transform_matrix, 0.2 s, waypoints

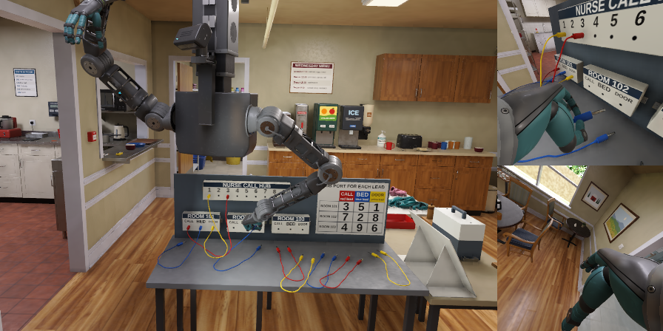R 470 -252 955, 0 0 -100, 100 0 0, 96, tips 15 -12 123, 21 106 124, 4 106 125, -13 107 122. L -210 137 131, -49 10 -86, 19 98 0, 2, tips 17 -36 106, 19 -59 107, 7 -45 63, -10 -43 55. Base. Camera 1507 545 812, -95 -25 -19, -26 97 3
right matrix: 0.000 1.000 0.001 0.470 1.000 0.000 0.001 -0.252 0.001 0.001 -1.000 0.955; gripper: 0.096; thumb: 0.015 -0.012 0.123; index: 0.021 0.106 0.124; middle: 0.004 0.106 0.125; ring: -0.013 0.107 0.122
left matrix: -0.848 0.190 -0.494 -0.210 0.162 0.982 0.099 0.137 0.504 0.004 -0.864 0.131; gripper: 0.002; thumb: 0.017 -0.036 0.106; index: 0.019 -0.059 0.107; middle: 0.007 -0.045 0.063; ring: -0.010 -0.043 0.055
base: 0.000 0.000 0.000

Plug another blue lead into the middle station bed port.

right matrix: 0.000 1.000 0.001 0.470 1.000 0.000 0.000 -0.252 0.000 0.001 -1.000 0.955
left matrix: -0.865 0.026 -0.501 -0.223 0.022 1.000 0.015 0.122 0.501 0.002 -0.866 0.122; gripper: 0.000; thumb: 0.018 -0.044 0.102; index: 0.020 -0.050 0.101; middle: 0.007 -0.046 0.062; ring: -0.010 -0.044 0.055
